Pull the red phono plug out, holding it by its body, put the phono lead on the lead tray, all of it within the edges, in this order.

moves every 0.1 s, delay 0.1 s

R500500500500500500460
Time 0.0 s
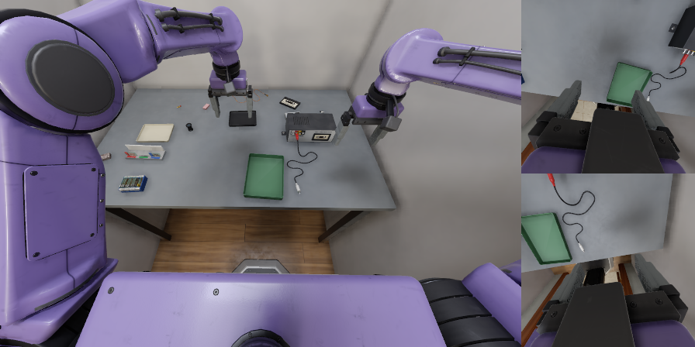C557 R566595340500600500600500499094e610529270 L476596370500600500600500499094e449523293

R497502503500500500460 L496500500
R493504509500500500460 L490500500
R486510520 L479500500
R477515533 L466500500
R470521542 L456500501
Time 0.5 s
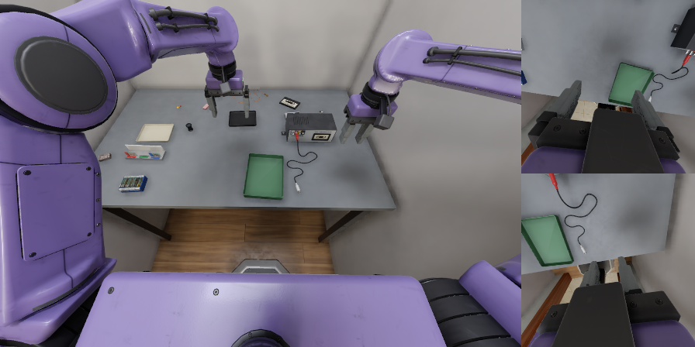C557 R562597346500600500600500499037e606528276 L471596370500600500600500499094e445522293

R467524547e463509547 L451500501
R466527549e462515547 L450500501
R467528549e461520545 L450500500
R468530548e459523543 L453499500
R469532547e458527540 L456500500
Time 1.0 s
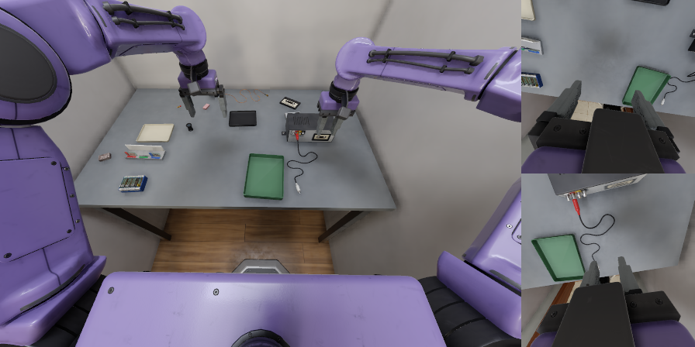C557 R550608364500600499600500499037e590534294 L452596371500600500600500499094e436520291

R471536546501501500500e458533538 L464500500
R473539545 L473501500
R478541541 L484500500
R483541535
R489536526
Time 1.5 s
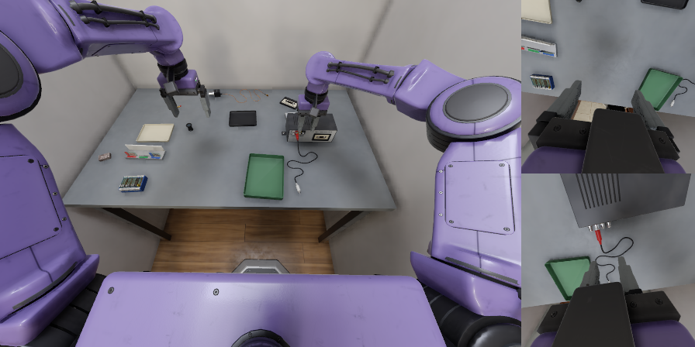C558 R540623381500600499600500498037e574548307 L442596371500600500600500499094e431519290

R494528518
R497518510
hold
hold
hold
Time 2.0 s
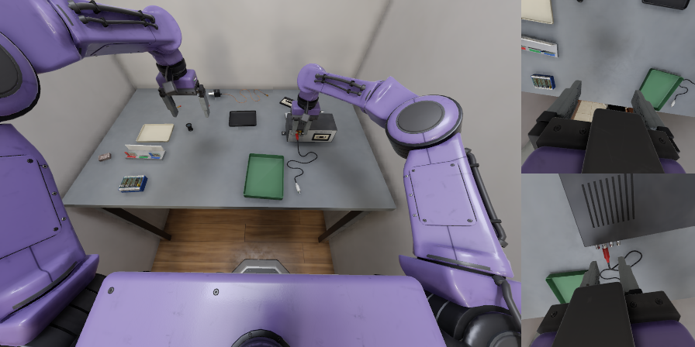C557 R538630385500600500600500498037e569555310 L442596371500600500600500499094e431519290

hold
R500504501
R500507502
R500513503
R499518504
R499521504
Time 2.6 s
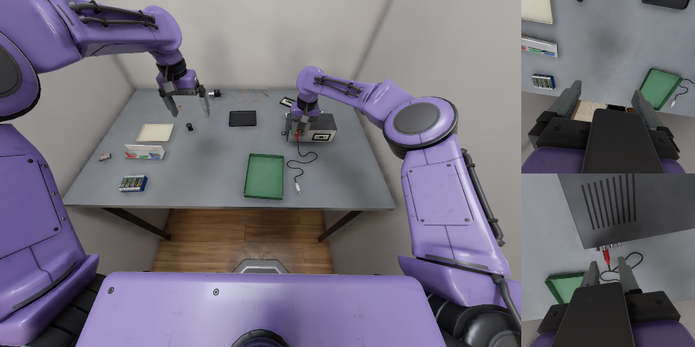C557 R538633386500600500600500498037e568557311 L442596371500600500600500499094e431519290

R499522503500500500490
R500518502
R500513501
R500507500
hold
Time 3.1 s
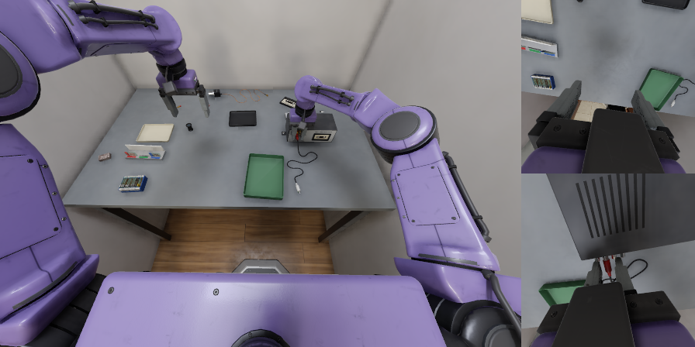C558 R538640387500600500600500498027e566562312 L442596371500600500600500499094e431519290

hold
R500500500500500500474
hold
hold
R501500500
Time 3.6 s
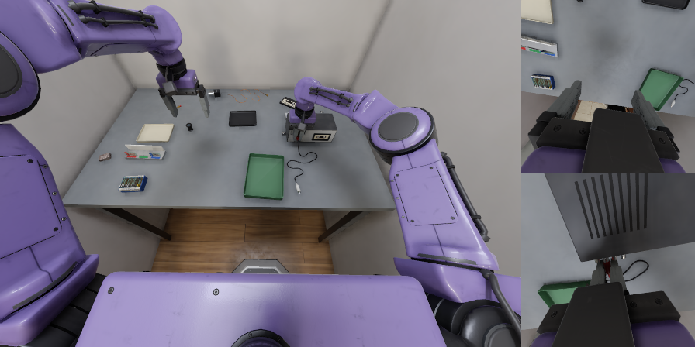C557 R537640387500600500600500498011e566562312 L442596371500600500600500499094e431519290

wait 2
R501500498
R501500496
R501500492
R501500488
R500500483e514489496
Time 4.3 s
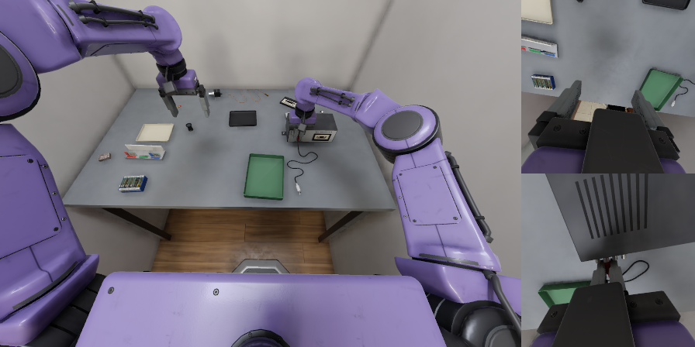C558 R538640386500600501600500498011e568560311 L442596370500600500600500499094e431519289

R500500478
R500500477
R500500481
hold
R499500494
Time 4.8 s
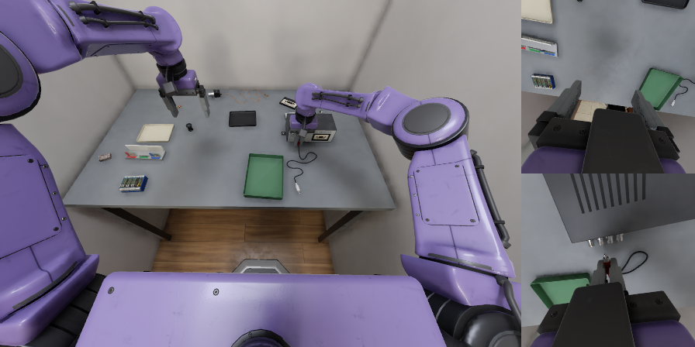C557 R537641379500600500600500498011e573555310 L442596371500600500600500499094e430519290

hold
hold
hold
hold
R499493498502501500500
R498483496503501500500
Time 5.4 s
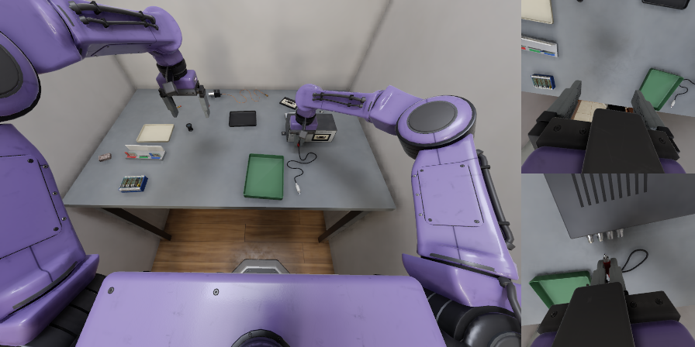C558 R537641378500600500600500498011e573554309 L442596371500600500600500499094e431519290

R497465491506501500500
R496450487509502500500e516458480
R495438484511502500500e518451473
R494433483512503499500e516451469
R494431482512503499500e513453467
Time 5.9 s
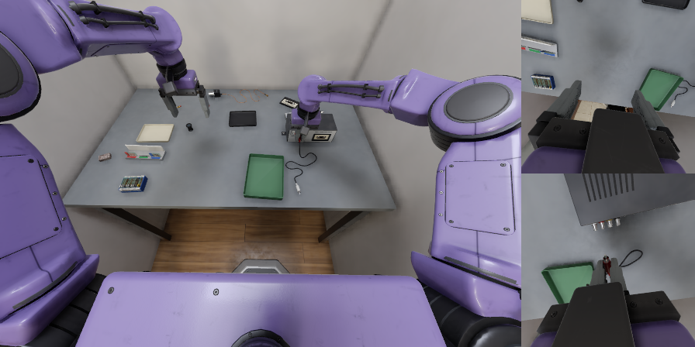C557 R536625375500599511600500496011e579538301 L442596371500600500600500499094e431519290

R493431482512503499500e511456465
R494431482512502499500e509459464
R494430482512502499500e507462463
R494430482512502499500e505466462
R494430482512503499500e503469462
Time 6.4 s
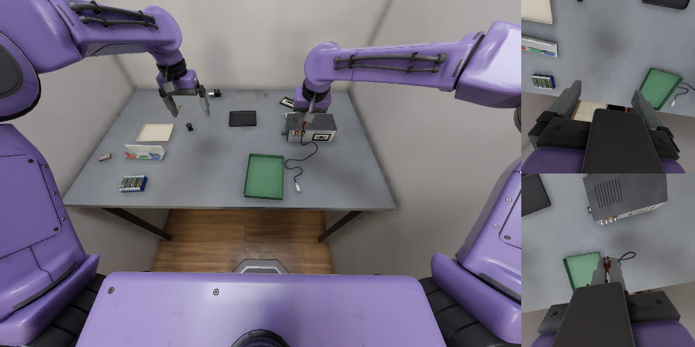C557 R534597368502596528600500493011e583522287 L442596371500600500600500499094e431519290

R493430483512503499500e501472462
R494429483512503498500e500474463
R494429483513503498500e499477463
R494430482513503498500e499480465
R494430482513502498500e504487472
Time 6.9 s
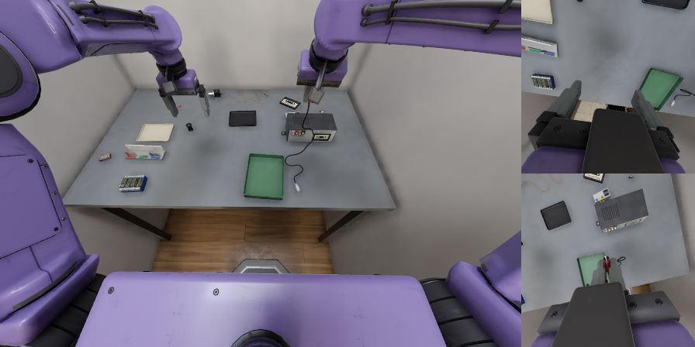C557 R531569361505590544599500489011e584512272 L442596371500600500600500499094e431519290

R494430482512502498500e508494482
R493430484512502498500e510500491
R492430486512503498500e507503499
R490430489513503498500e501502503
R487430492513503498500e492499506
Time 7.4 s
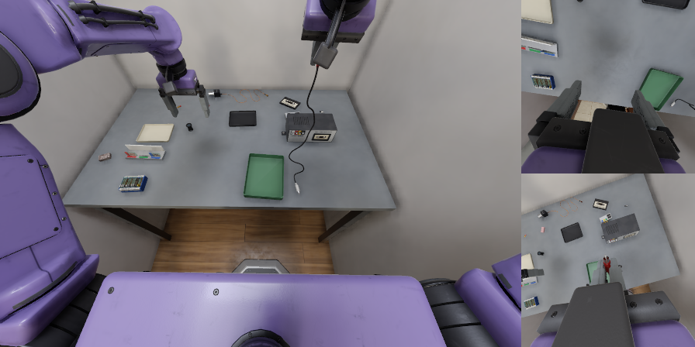C557 R528541354508581558599500486011e586511268 L442596371500600500600500499094e431519290

R484434496512503498500e484497507
R481442501511503498500e475494506
R480455507508503498500e471494506
R480469512506502499500
R481483515504502499500
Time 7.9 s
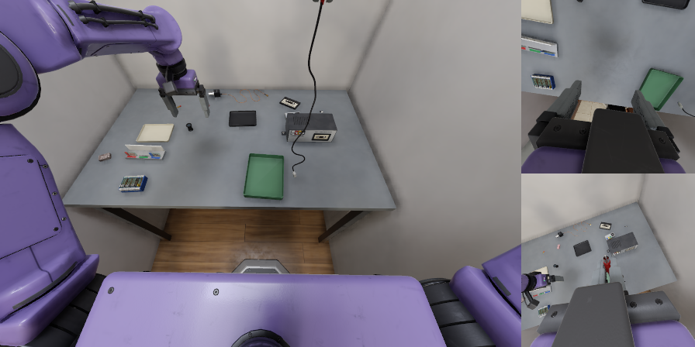C557 R522518354513571569598500482011e577509271 L442596371500600500600500499094e431519290

R482492518502502500500
R483497519501502500500
R483499519501503500500
R483501519
R483500518501502500500
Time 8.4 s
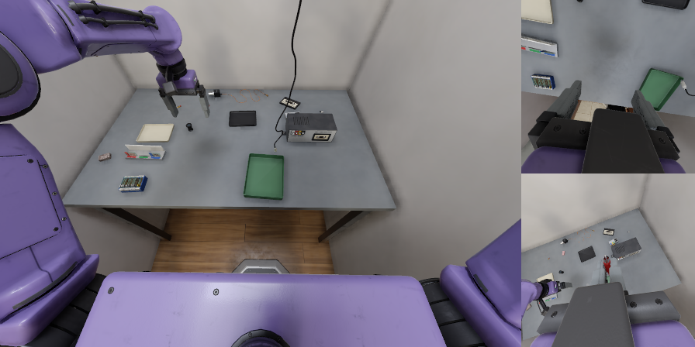C557 R515515361516570570598500478011e566509275 L442596371500600500600500499094e431519290

R485500516500502500500
R487500513500502500500
R491500510
R494500507
hold
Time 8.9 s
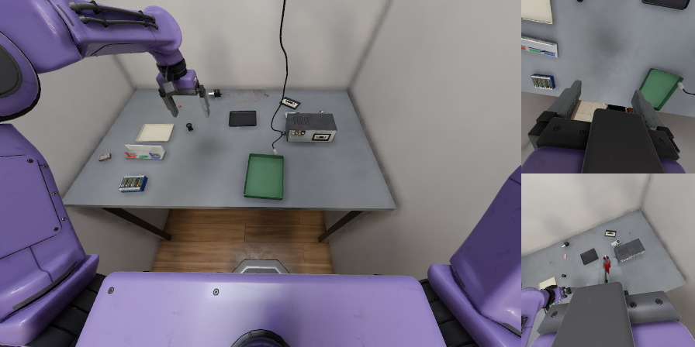C558 R510515367518570569597500476011e558511278 L442596371500600500600500499094e431519290

hold
hold
hold
hold
hold
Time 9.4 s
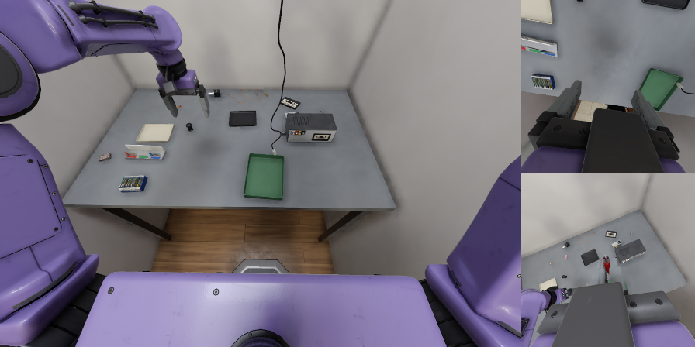C557 R509515367517570569597500476011e557511279 L442596371500600500600500499094e431519290

hold
hold
hold
hold
hold
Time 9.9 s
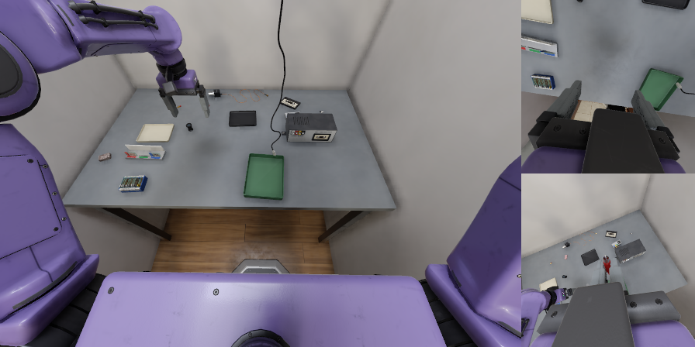C557 R509515367517570569597500476011e557511279 L442596371500600500600500499094e431519290

hold
hold
hold
R500505497499503500500
R500512493498505501500
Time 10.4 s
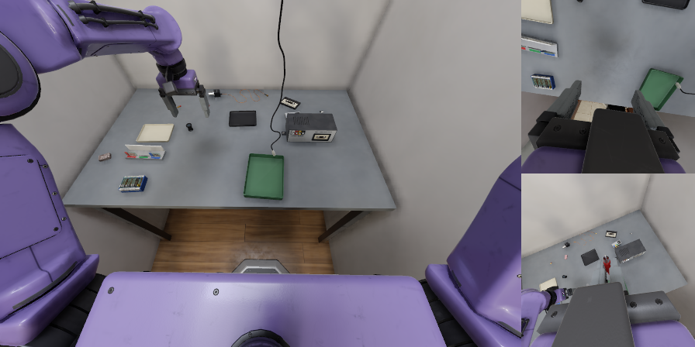C557 R509515367518570569597500476011e557511279 L442596371500600500600500499094e431519290

R499526486496509501500e503498497
R499538479494513502500e503497495
R499547475492516503500e501497494
R499551473492518503500e498497494
R498552475491517504500
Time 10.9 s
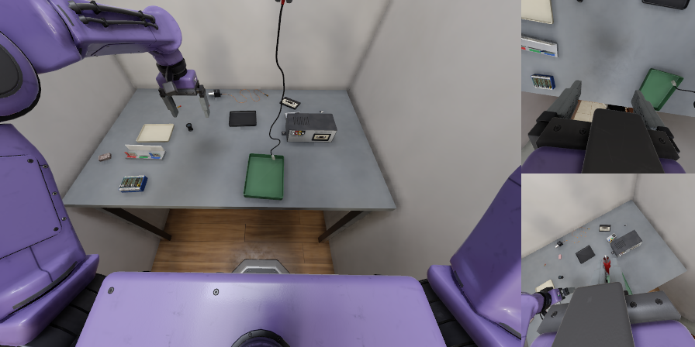C557 R509527361525574562592500461011e558510277 L442596371500600500600500499094e431519290

R497552478491515504500
R496552482491512505500
R496553487492509505500e500503505
R495552491492506505500e502506510
R495552496492504505500e503509515
